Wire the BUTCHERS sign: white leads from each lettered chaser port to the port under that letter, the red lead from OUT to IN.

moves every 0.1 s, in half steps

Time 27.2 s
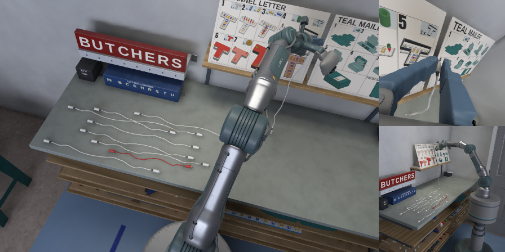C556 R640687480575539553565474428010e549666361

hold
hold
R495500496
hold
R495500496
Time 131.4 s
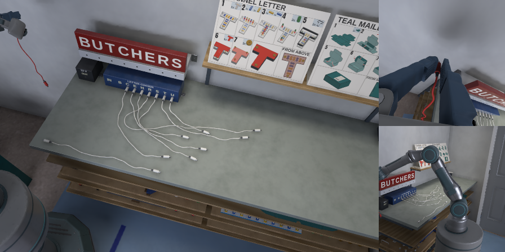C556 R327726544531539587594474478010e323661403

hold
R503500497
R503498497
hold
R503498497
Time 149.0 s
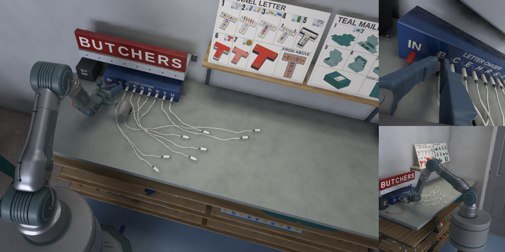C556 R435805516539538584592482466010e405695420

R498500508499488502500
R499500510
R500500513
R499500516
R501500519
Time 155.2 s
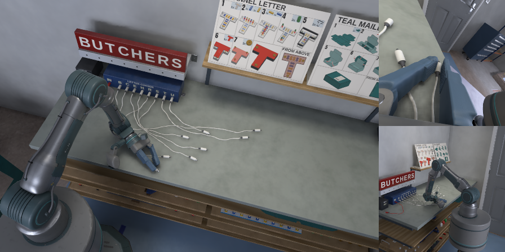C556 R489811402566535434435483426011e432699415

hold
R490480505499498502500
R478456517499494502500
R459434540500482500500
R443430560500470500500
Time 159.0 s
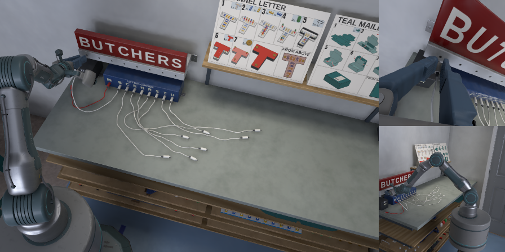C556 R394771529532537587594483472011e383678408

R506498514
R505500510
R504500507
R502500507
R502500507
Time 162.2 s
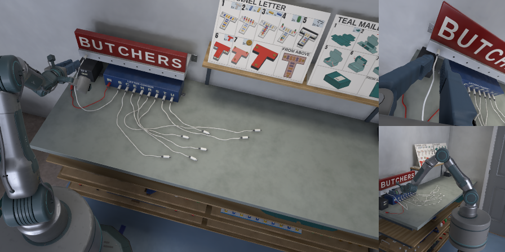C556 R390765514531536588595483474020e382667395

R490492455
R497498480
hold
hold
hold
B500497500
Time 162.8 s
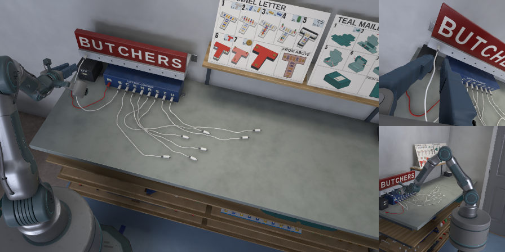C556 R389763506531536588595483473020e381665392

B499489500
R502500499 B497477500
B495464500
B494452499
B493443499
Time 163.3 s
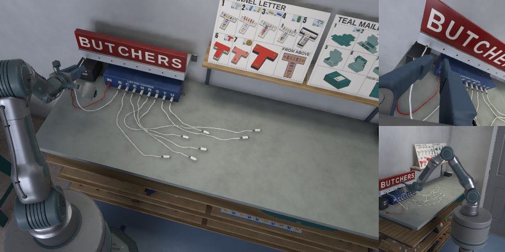C556 R401763503531536588595483473020e394665389

B492436499
B491432499
B491430499
B491431499
B491434499
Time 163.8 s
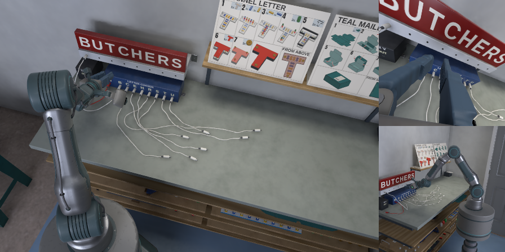C556 R435763495532536588595483473020e427665381

B491440499
B493449499
B495460500
B497472500
B498485500
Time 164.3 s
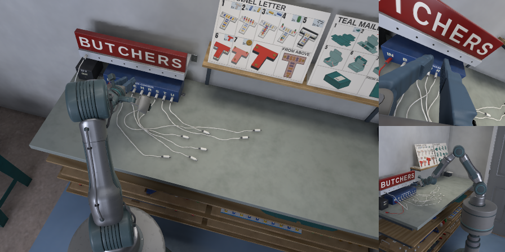C556 R457763490532536588595483473020e450665376

hold
hold
hold
hold
hold
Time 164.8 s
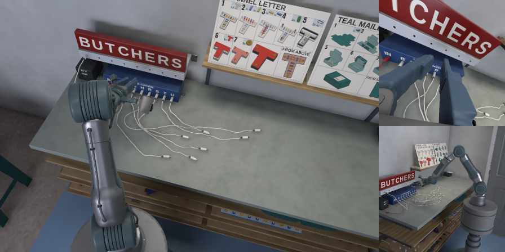C556 R459763489532536588595483473020e451665375

hold
R502502499
R502512499e499514504
R501528496e499530504
R501546496e498546506
R501554496e497552510
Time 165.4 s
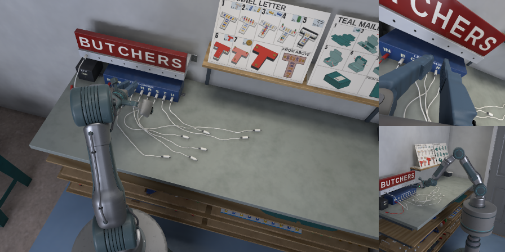C556 R459770489532536588595483473020e451670376

R502552499e497552510
R502548499e498548506
R502538499e500544500
R503524497e500534494
hold
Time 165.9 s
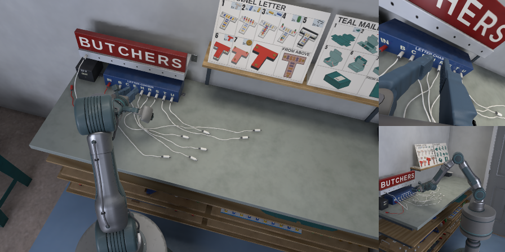C556 R459779489532536588595483473020e451681376

hold
R501500498
hold
hold
R529504494500502500500
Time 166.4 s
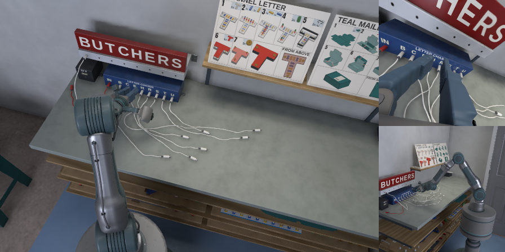C556 R459779489532536588595483473020e451681375

R560508488500504500500
R599510481500512500500
R618510476500520500500
R635510473500528500500
R644512472500532500500
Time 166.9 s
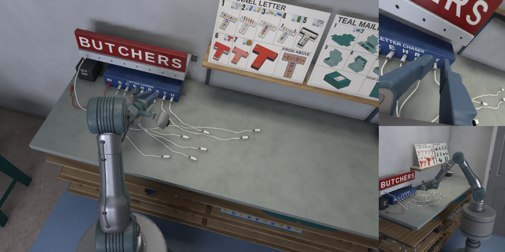C556 R486781485544536582590483459020e460680376

R650512471500536500500
R650514471501538498503
R649514469501538498500
R649514469500538500505
R649514469500540500500
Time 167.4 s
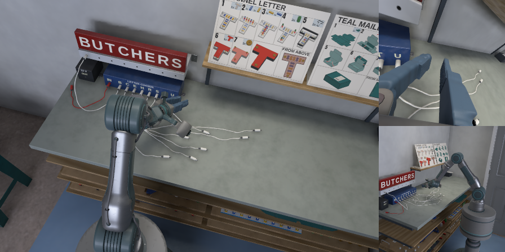C556 R523784478567536565573483434025e471684380

R649516469500542500500
R647518468501542498500
R647516468501540498503
R646520470501540498500
R646522470500540500500
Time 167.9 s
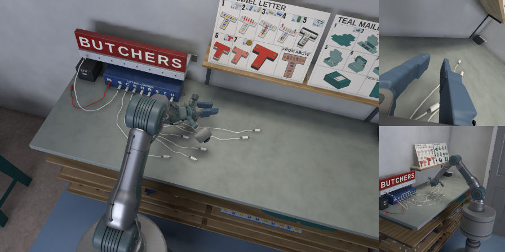C556 R560788470585536538546483413028e485692386

R644526470500538500500
R643526469500536500504
R640532472501534498500
R633536474501532498500
R617542478500528500500
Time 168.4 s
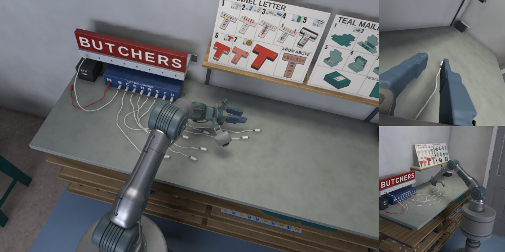C556 R594795464593536511518482403032e501707393

R597542483502522501500
R570544489500514500500
R548540493501508498503
R524526497
hold
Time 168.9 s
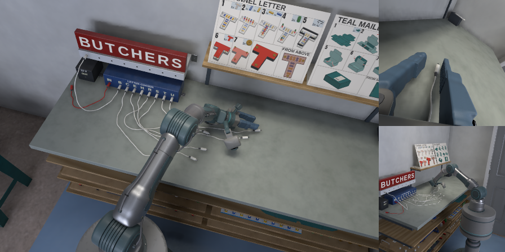C556 R607804462594535502509483402035e511721397

hold
hold
hold
hold
R502502499
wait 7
R515514492500502500485
R527524487500504500500
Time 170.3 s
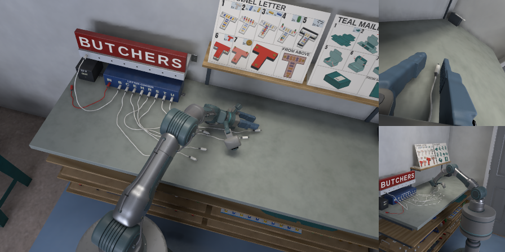C556 R608804462594535503509483402035e511722397

R526532489
R514526496
R505522497
R503514497
R502508499
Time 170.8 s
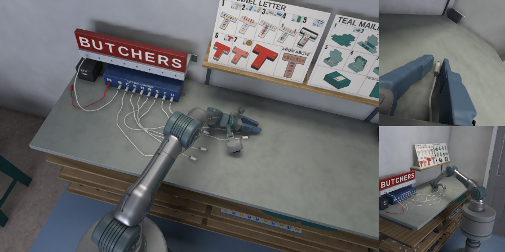C556 R612809460594535501507483402020e514726398

R503510497
R501510496499500502500
R501510496499500502481
hold
hold
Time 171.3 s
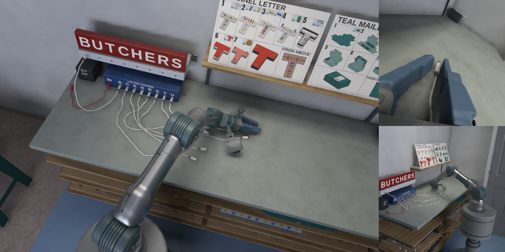C556 R612810461594535501507484402019e514726398

hold
hold
hold
hold
hold
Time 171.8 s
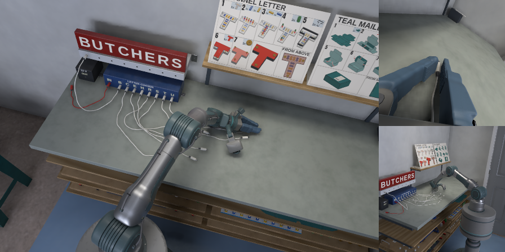C556 R612810461594535501507483402010e514727398

R488484499
R470460502500498500500
R439438509500492500500
R413440514499488502500
R388444519499484502500
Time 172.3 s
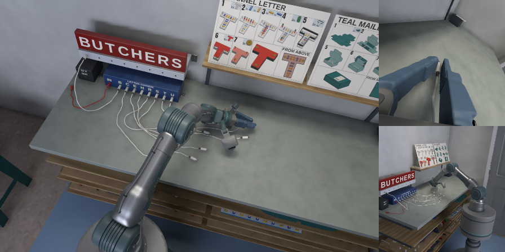C556 R603802462593535504511483402010e507715396

R374452523500482500500
R367458526500480500500
R365464527500478500500
R363468526499478502500
R362472528499478502500
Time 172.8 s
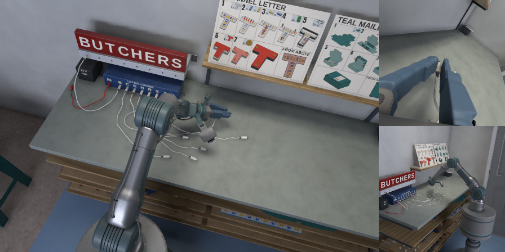C556 R568790469591535522529483406010e489699392

R362474528499476502500
R362476530500476500500
R362478530500474500500
R361480532499474502500
R362480530499474502500
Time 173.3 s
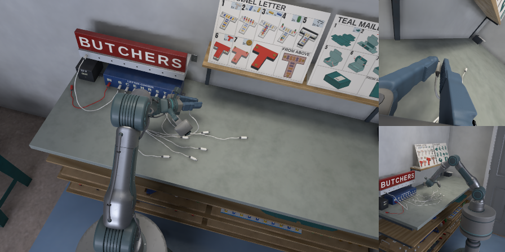C556 R533783477584536540548482414010e472690387

R359480532499474502500
R359484532500474500500
R361482532500474500500
R361484534499474502500
R361484534499474502500
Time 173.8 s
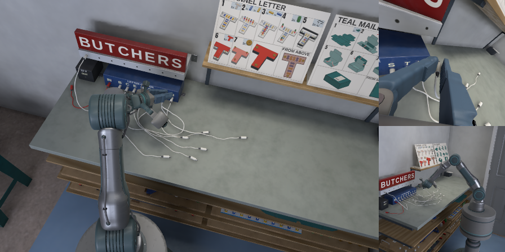C556 R497779485574536557566482427010e457686383

R360484536499474502500
R362484536502474501500
R362486536501474502500
R361488538499474502500
R361488538499474502500
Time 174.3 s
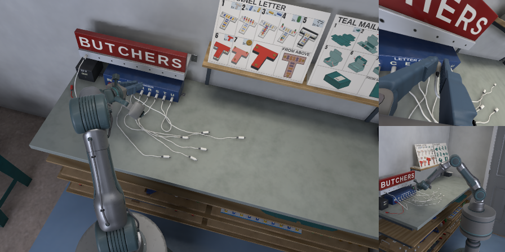C556 R462775495559537571580482443010e444687381

R363488541500474500500
R364488545502476501500
R364488550500478500500
R370490553499478502500
R377490557501478502500
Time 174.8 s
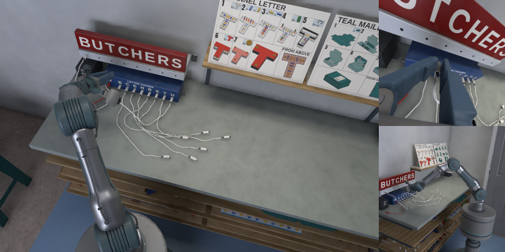C556 R428772507545538581589482459010e432693383

R398494562501480502500
R419498562502484501500
R453500559502488501500
R477502550
R497502530
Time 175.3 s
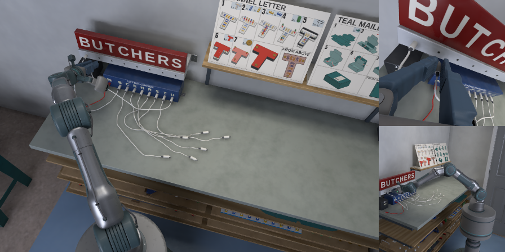C556 R410771520535537586593482469010e426704390

R503500511500498500500
R504498499
hold
hold
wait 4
R503498497
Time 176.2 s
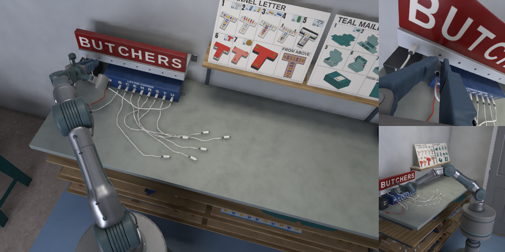C556 R409771523534538586594483470010e426705391

hold
hold
hold
R506498508500498500500
R509496517502496501500
R511496520
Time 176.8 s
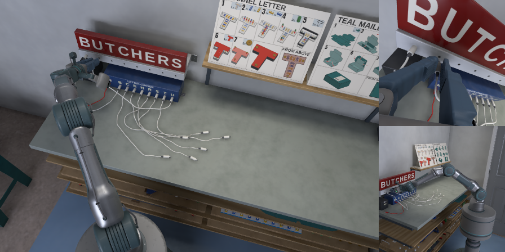C556 R410771525533537586594483471010e427705392

R508498515
R505498510
R504500507
R504500507
R504500507
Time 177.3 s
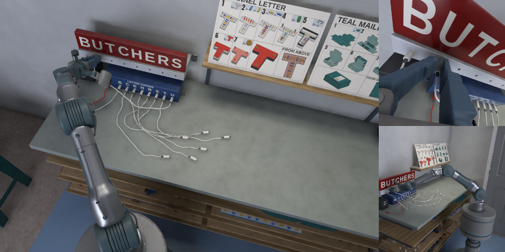C556 R411770528533537587594483472010e427707393

R504500507
R505500512
R506500514
R507500519
R508500521
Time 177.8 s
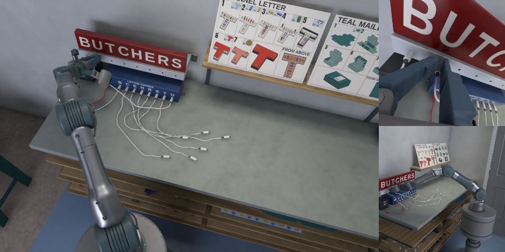C556 R411770529533538586594482472010e427708394

R509500526
hold
hold
R508502515
R505502504
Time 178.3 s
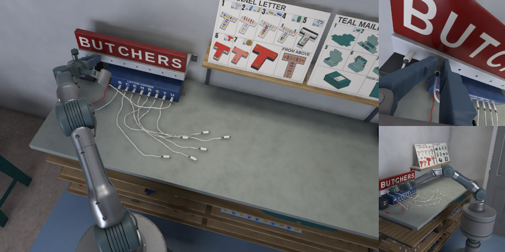C556 R411770529533539586594482472010e427709394

R504500495
R503500484
R500498473
R497498468
R498500479
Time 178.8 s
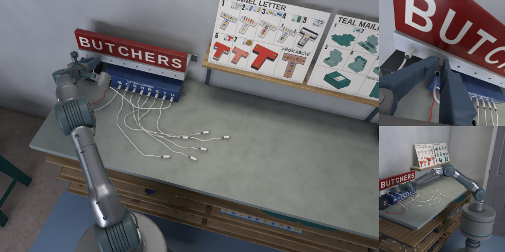C556 R411770525533537587594483472010e427705392

hold
R503500497
hold
hold
R502500501500498500500
R501502504500496500500
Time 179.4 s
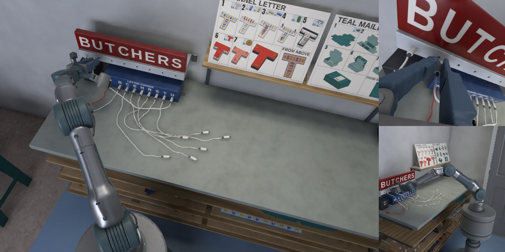C556 R410770525532537587595483472010e427705391

R502504509500494500500
R503502509
R505500510
R504500507
R504500507
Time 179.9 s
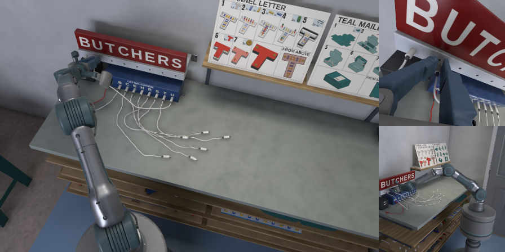C556 R411771527530537588595483475010e428706392

R504498507
R504500507
R505502506
R504500507
hold
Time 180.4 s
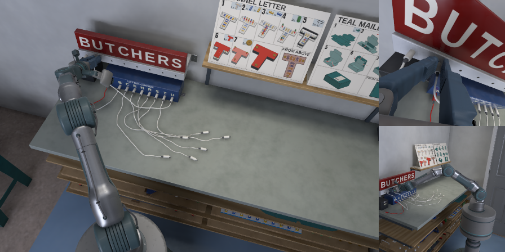C556 R411771529530538588595482475010e428707393

R501500496
hold
hold
R502498494
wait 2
R502498499
R504498501
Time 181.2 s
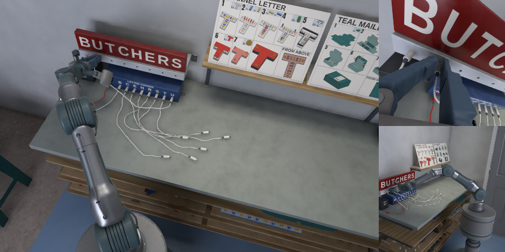C556 R411771530530537588595483475010e428707394

R505498506
R505498510
R505498512
R504498514
R504498514
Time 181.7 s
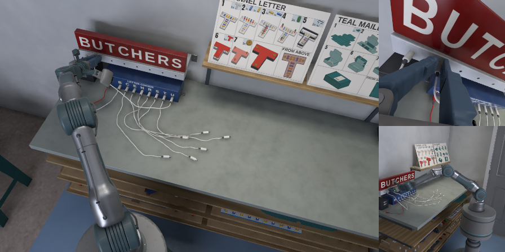C556 R411771530531538587595482474010e428708394

hold
hold
hold
R502498501
R502498494502498501510
